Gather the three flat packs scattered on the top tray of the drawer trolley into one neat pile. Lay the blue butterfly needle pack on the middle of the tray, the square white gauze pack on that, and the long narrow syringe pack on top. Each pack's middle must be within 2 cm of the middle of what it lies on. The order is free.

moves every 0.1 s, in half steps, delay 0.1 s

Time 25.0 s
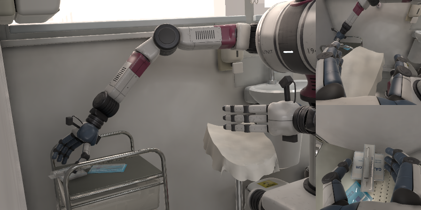C510 R417590507444573461431485571080t500450645i523548647m500548647r477548646e506496552 L556548455449507586586506551126t500576645i523426647m500426647r477426647e637499364

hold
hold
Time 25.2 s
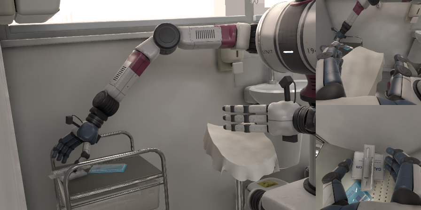C510 R417590507444573461431485571087t500447645i523551647m500551647r477551647e506496552 L556549455449507586586506551126t500576645i523426647m500426647r477426647e637499364

hold
Rt500495500i500505500m500505500r500505500
Rt500490500i500510500m500510500r500510500
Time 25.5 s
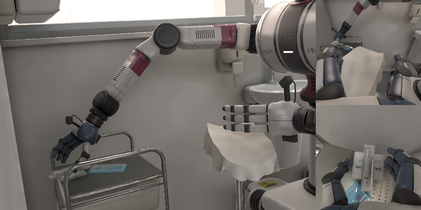C510 R417590507444573461431485571089t500446645i523552647m500552647r477552647e506496552 L556549455449507586586506551126t500576645i523426647m500426647r477426647e637499364

hold
hold
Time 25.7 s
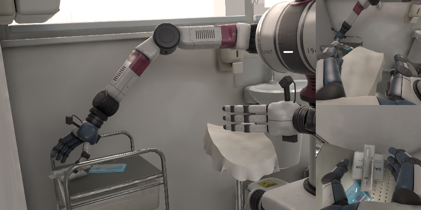C510 R417590507444573461431485571102t500440646i523559647m500559647r477559647e506496552 L556549455449507586586506551126t500576645i523426647m500426647r477426647e637499364

hold
Rt500499499
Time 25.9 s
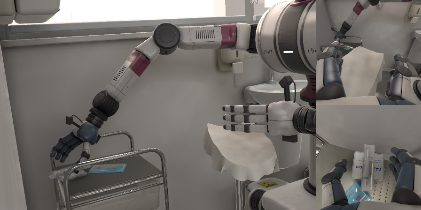C510 R417590507444573461431485571106t500438646i523561647m500561647r477561647e506496552 L556549455449507586586506551126t500576645i523426647m500426647r477426647e637499364

hold
hold
R499502502
